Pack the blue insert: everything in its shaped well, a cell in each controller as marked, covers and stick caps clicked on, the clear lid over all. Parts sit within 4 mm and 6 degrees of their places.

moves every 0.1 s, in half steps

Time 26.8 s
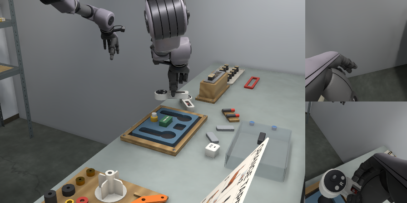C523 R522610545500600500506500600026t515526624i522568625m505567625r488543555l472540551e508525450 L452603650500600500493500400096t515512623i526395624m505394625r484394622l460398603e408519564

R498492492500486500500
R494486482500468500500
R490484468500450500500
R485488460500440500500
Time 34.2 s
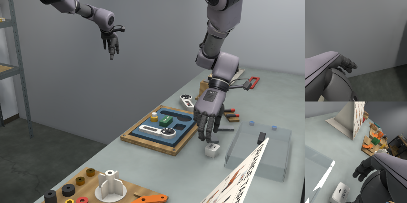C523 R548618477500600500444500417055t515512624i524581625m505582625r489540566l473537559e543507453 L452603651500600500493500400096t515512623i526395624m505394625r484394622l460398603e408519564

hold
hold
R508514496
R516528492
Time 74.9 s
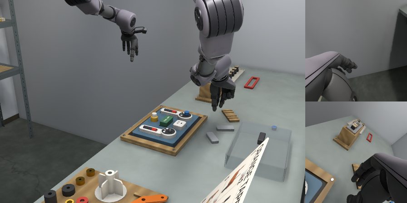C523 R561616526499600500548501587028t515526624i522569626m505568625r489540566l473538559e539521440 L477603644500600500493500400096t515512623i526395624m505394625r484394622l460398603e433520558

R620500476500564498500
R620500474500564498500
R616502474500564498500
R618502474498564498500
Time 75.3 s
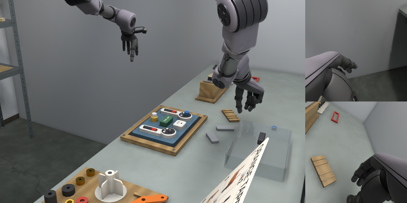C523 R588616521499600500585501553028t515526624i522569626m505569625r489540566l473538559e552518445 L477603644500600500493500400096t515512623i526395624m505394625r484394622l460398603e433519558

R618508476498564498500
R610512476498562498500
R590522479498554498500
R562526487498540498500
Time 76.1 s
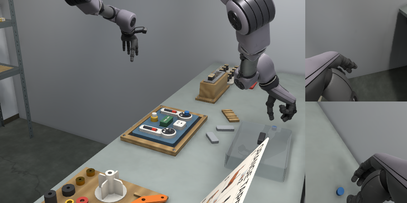C523 R615621515499600500600501503028t515526624i522569626m505569625r489540566l473538559e560522457 L477603644500600500493500400096t515512623i526395624m505394625r484394622l460398603e433519558

hold
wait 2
R502502500
hold
R502500500
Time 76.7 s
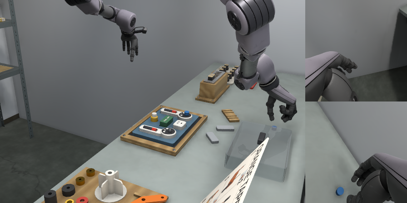C523 R615622515500600500600500503028t515526624i522569626m505569625r489540566l473538559e560522457 L477603644500600500493500400096t515512623i526395624m505394625r484394622l460398603e433519558

hold
hold
R498512512
R498526522
R498540524
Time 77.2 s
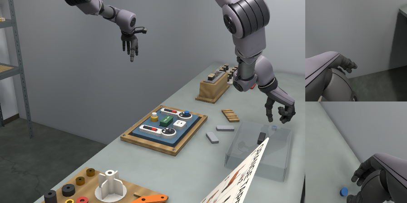C523 R615625518499600500600501503028t515526624i522569626m505569625r489540566l473538559e559524460 L477603644500600500493500400096t515512623i526395624m505394625r484394622l460398603e433519558

R500546514t500502500i500497500m500498500
R500540506t500505500i499494500m500495500
R500530502i499494500m500495500
R502514500500500498500t500504500i499493500m500494500
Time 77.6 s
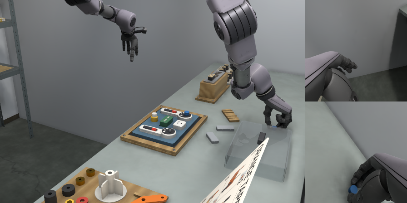C523 R615632519499600500600501503018t515530624i522563626m505564626r489540566l473538559e554530467 L477603644500600500493500400096t515512623i526395624m505394625r484394622l460398603e433519558

R500504500t500504500i499493500m500494500
Rm500494499
Rt501501500i500497499m500499500
Rt501506498i500496498m500499499r500500498l500500499
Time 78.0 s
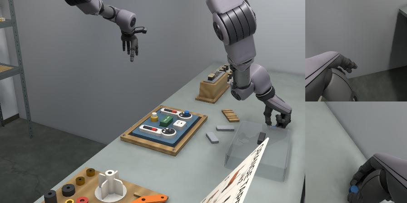C523 R615632519500600500600500503014t515530625i521559626m505560626r489540566l473538559e554531468 L477603644500600500493500400096t515512623i526395624m505394625r484394622l460398603e433519558

Rt501507498r500500497l500500497
R500488500t501508498i500495499m500497499r500500497
R500468500r500500497l500500498
R496444500r500500497l500500498
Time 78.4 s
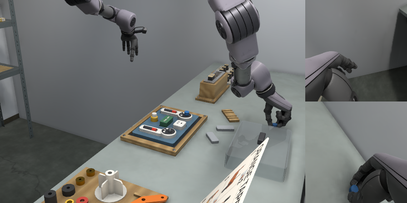C523 R615628519500600500600500503013t515532624i521559626m505559625r489540562l473538556e555529465 L477603644500600500493500400096t515512623i526395624m505394625r484394622l460398603e433519558

R488422500
R470420502
R444434503t500506498r500501499l500501499
R426460503
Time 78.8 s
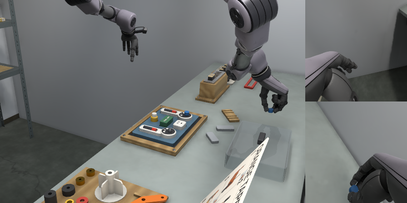C523 R609615519501600500600499503013t515531624i521559626m505559625r489540560l473538554e560520454 L477603644500600500493500400096t515512623i526395624m505394625r484394622l460398603e433519558

R426484503
R448498503
R474500504
hold
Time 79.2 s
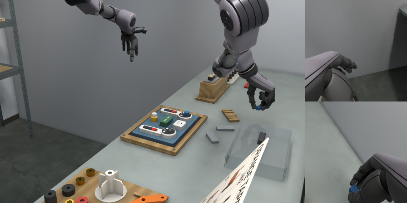C523 R597612520500600500600500503013t514531624i521558626m505559625r488541560l473539554e555521451 L477603644500600500493500400096t515512623i526395624m505394625r484394622l460398603e433519558

hold
hold
B498503500
B492511500
B484523500
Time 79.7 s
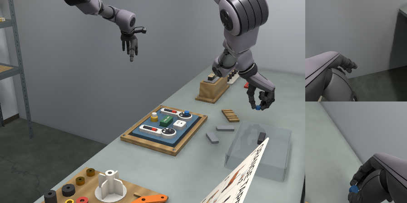C523 R596612519500600500600500503013t514531624i521558626m505559625r488541560l473539554e553521450 L476603643500600500493500400096t515512623i526395624m505394625r484394622l460398603e431519557

B475534500
B469543500
B464549500
B463551500
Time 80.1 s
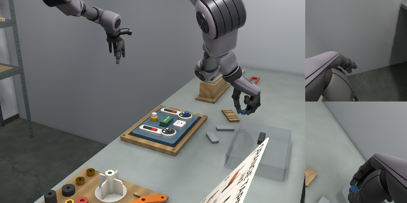C523 R582612510500600500600500503013t514531624i521558626m505559625r488541560l473539554e536521439 L461603634500600500493500400096t515512623i526395624m505394625r484394622l460398603e414519546

B464549500
B467546500
B473538500
B480528500
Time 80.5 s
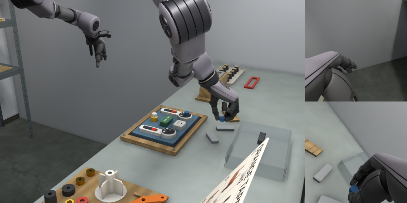C523 R560613496500600500600500503013t514531624i521558626m505559625r488541560l473539554e516521427 L440603621500600500493500400096t515512623i526395624m505394625r484394622l460398603e394519533

B488516500
hold
hold
hold
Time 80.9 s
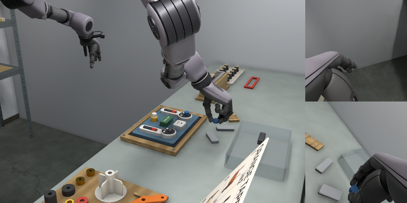C523 R554612493500600500600500503013t514531624i521558626m505559625r488541560l473539554e512521424 L434603617500600500493500400096t515512623i526395624m505394625r484394622l460398603e390519531

hold
hold
hold
R480492502
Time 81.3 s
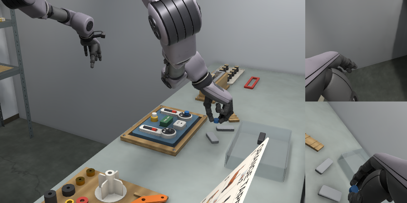C523 R555612493500600500600500503013t514531624i521558626m505559625r488541560l473539554e512521424 L434603617500600500493500400096t515512623i526395624m505394625r484394622l460398603e390519531

R458484501
R428486503
R410492505
R398500504
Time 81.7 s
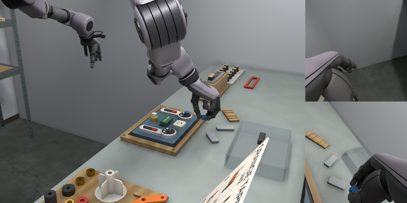C523 R544610493500600500600500503013t514531624i521558626m505559625r488541560l473539554e502524421 L434603617500600500493500400096t515512623i526395624m505394625r484394622l460398603e390519531

R394506504
R398518504
R408530507t502507499m500498499r500501499l500500499
R436540503
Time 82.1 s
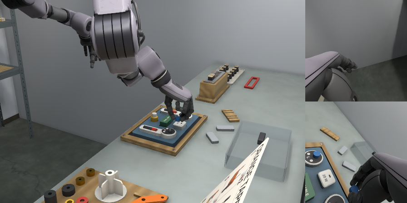C523 R521613494500600500600500503013t514531624i521558626m505559625r488541559l473539554e479531421 L434603617500600500493500400096t515512623i526395624m505394625r484394622l460398603e390519531

R466540501
R490526500
R498510500
hold
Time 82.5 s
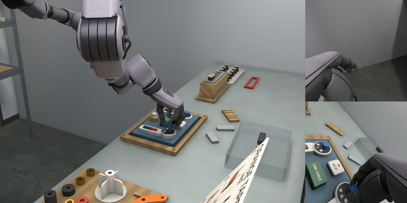C523 R516619494500600500600500503013t515531625i521558626m505559625r488542559l473539553e474533423 L434603617500600500493500400096t515512623i526395624m505394625r484394622l460398603e390519531

hold
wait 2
R502500500
hold
R502500502t500507498m500499500
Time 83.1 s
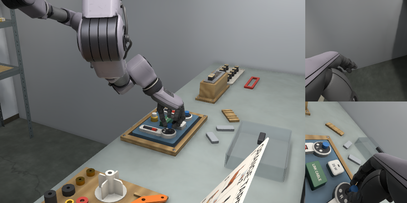C523 R516619494500600500600500503013t515531625i521558626m505559625r488542559l473539553e474532423 L434603617500600500493500400096t515512623i526395624m505394625r484394622l460398603e390519531

hold
hold
hold
R502502502
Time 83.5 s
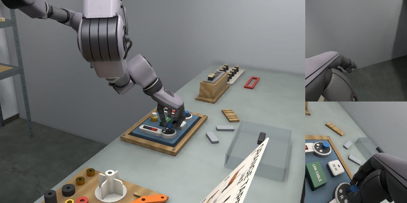C523 R517619495500600500600500503013t514531624i521558626m505559626r488542559l473539553e474533423 L434603617500600500493500400096t515512623i526395624m505394625r484394622l460398603e390519531

R502506504
R502510502
R500510500
R500510500
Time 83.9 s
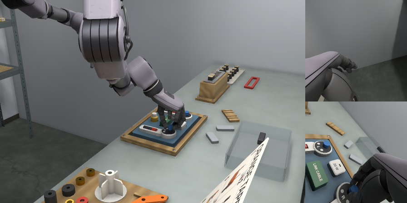C523 R517621495500600500600500503013t514531624i521558626m505559626r488542559l473539553e475533424 L434603617500600500493500400096t515512623i526395624m505394625r484394622l460398603e390519531

R500510500t500505499i500496499
Rt500502500i500499500m500499500
Rt500499500i500501500m500501500
hold
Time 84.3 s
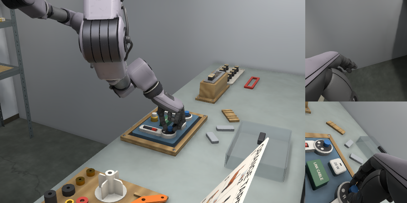C523 R517622495500600500600500503015t514530625i522560626m505560626r488542559l473539553e475534425 L434603617500600500493500400096t515512623i526395624m505394625r484394622l460398603e390519531

Rt500499500i500501500m500501500
Ri500501500m500502500
Rt500497500i500503500m500503500
Rt501495500i501506500m500506500r500499502l500499502
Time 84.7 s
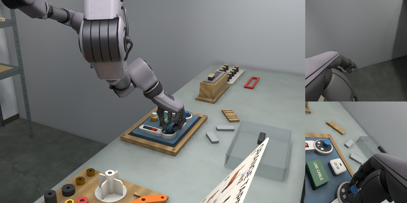C523 R517622495500600500600500503020t514528625i522562626m505563626r488542559l473539553e475534425 L434603617500600500493500400096t515512623i526395624m505394625r484394622l460398603e390519531

Rt501497499i501506499r500499504l500499504
Rr500499505l500499505
Rt500501500r500499504
Rm500500499r500500503l500500502
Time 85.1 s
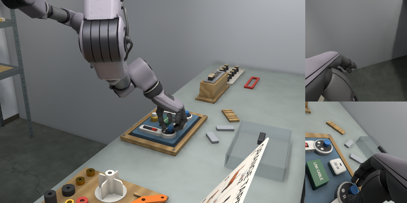C523 R517622495500600500600500503026t515526624i522567625m505567626r489540565l473538559e475534425 L434603617500600500493500400096t515512623i526395624m505394625r484394622l460398603e390519531

Rr500500502l500500501
Rt500501500i500499500l500500501
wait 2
R500492500
R500484500
R504482500
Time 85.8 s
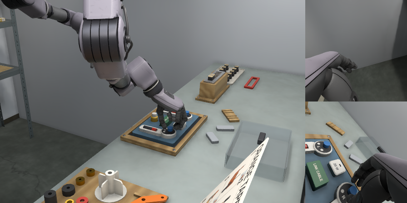C523 R517621495500600500600500503025t515527624i522566625m505567625r489540566l473538559e475533424 L434603617500600500493500400096t515512623i526395624m505394625r484394622l460398603e390519531

R512484498
R524490496
R532498494
R522506496
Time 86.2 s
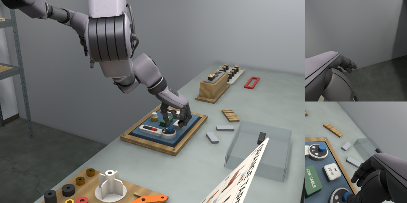C523 R521618494500600500600500503025t515527624i522566625m505567625r489540566l473538559e479532423 L434603617500600500493500400096t515512623i526395624m505394625r484394622l460398603e390519531

R510512498
R500520500
R500524502
R498526498
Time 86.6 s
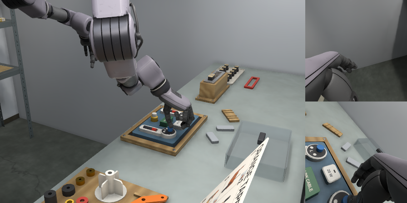C523 R523620495500600501600500503026t513526624i522566625m505567625r489540566l473538559e480532424 L434603617500600500493500400096t515512623i526395624m505394625r484394622l460398603e390519531

hold
Rt504502501
hold
R500522496498500496500t504502501
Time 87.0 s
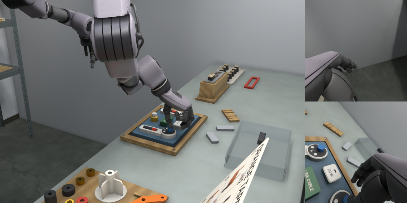C523 R522620495498600501600502504025t513527624i522566625m505567625r489540566l473538559e480532424 L434603617500600500493500400096t515512623i526395624m505394625r484394622l460398603e390519531

R516512496498498496500t505502501
R540502499498494496500
R574500501500490496500
R600498506500486496500t503506500i500503500m500502500
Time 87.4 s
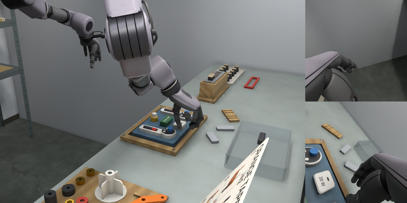C523 R533620495499600500600501509025t517527625i522566625m505567625r489540566l473538559e488531423 L434603617500600500493500400096t515512623i526395624m505394625r484394622l460398603e390520531

R610496510500484496500t499496500i501506500m500506500
R602500508500486498500t498493499i501506500
R584508507500488498500
R562512505500492498500
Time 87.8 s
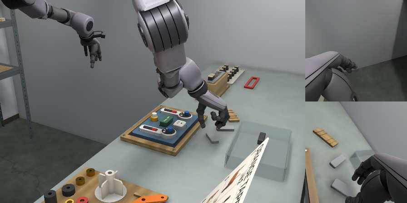C523 R551620496500600500598500518036t516522624i523572625m505572625r489540566l473538559e506526427 L434603617500600500493500400096t515512623i526395624m505394625r484394622l460398603e390520531

R530510502t499499500
R510504500500498500500
hold
hold
hold
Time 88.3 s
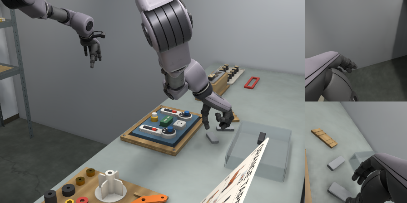C523 R555621497500600500598500520037t515521624i523573625m505573625r489540566l473538559e508526428 L434603617500600500493500400096t515512623i526395624m505394625r484394622l460398603e390519531

hold
R498502500
hold
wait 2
R498514510
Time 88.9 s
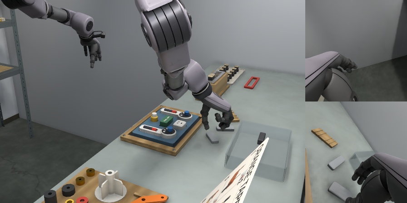C523 R554621497500600500598500520037t515521624i523573625m505573625r489540566l473538559e508526428 L434603617500600500493500400096t515512623i526395624m505394625r484394622l460398603e390519531

R496530518
R494542518
R498544510t500502500i500498500m500499500
R500538504t500505500i500495500m500496500
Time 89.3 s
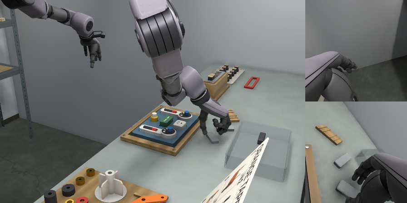C523 R554629500500600500598500520037t515521624i523572625m505572625r489540566l473538559e504532434 L434603617500600500493500400096t515512623i526395624m505394625r484394622l460398603e390519531

R500528502
R500516498t500504500i500495500m500496500
Rt500504500i500495500m500496500
Ri500495500m500496500
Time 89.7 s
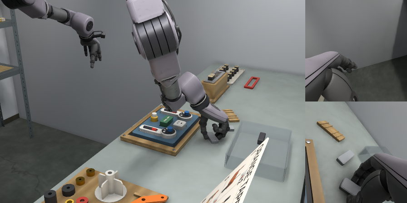C523 R554633500500600500598500520026t515526624i522566625m505567625r489540566l473538559e502534437 L434603617500600500493500400096t515512623i526395624m505394625r484394622l460398603e390519531

Rt500504500i500495500m500496500
Rt499500500i500499500m500501500
Rt500505499i500497499m500499499
R498502500500500500500t501510497i500495498m500497498r500500497l500500498
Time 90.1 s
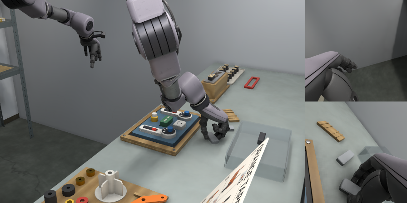C523 R554633500500600500598500520024t515527624i522565626m505566625r489540566l473538559e502534437 L434603617500600500493500400096t515512623i526395624m505394625r484394622l460398603e390519531

Rt502513497i499494498m500494498
Rr500500497l500500497
R500498500500498500500i499493498r500500497
R498476502500490500500l500500498
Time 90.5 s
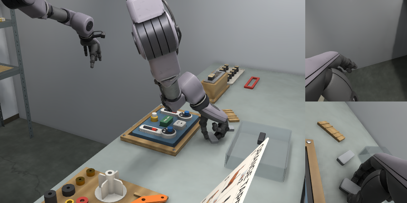C523 R554632500500600500598500521022t515528624i522565625m505565625r489540561l473538556e502534437 L434603617500600500493500400096t515512623i526395624m505394625r484394622l460398603e390519531

R494448506500480500500r500500497l500500498
R482428522500468500500
R461422543500458500500r500501497l500501498
R439444567500452500500
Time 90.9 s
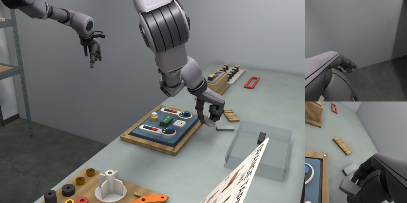C523 R548618506500600500589500545022t515528624i522564625m505565625r488541558l473538554e507527428 L434603617500600500493500400096t515512623i526395624m505394625r484394622l460398603e390519531

R425476581500452500500r500501498l500501498
R417496591502452500500
R415500593502450500500
R421502589500452500500r500501499l500501499
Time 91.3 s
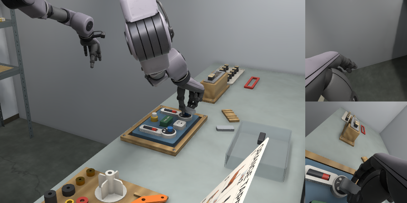C523 R533616522501600500572499569022t515528624i522564625m505565625r488542557l473539552e498533433 L434603617500600500493500400096t515512623i526395624m505394625r484394622l460398603e390519531

R423504587500454502500
R437512569500462502500
R457522545500470500500
R478520524500482500500
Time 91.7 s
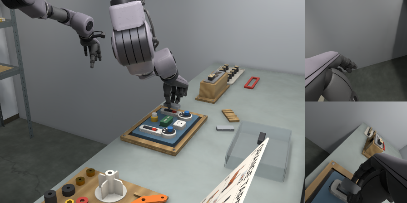C523 R519620537500600500548500588022t515528624i522564625m505565625r488542556l472540551e489540442 L434603617500600500493500400096t515512623i526395624m505394625r484394622l460398603e390519531

hold
hold
hold
hold
hold
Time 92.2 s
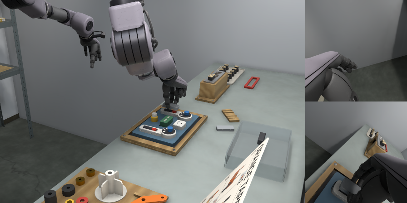C523 R519620538500600500547500588022t515528624i522564625m505565625r488542556l472540551e489540444 L434603617500600500493500400096t515512623i526395624m505394625r484394622l460398603e390519531

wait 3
R500502498
R500506498498500500500
R498510498496502502500
R498512502
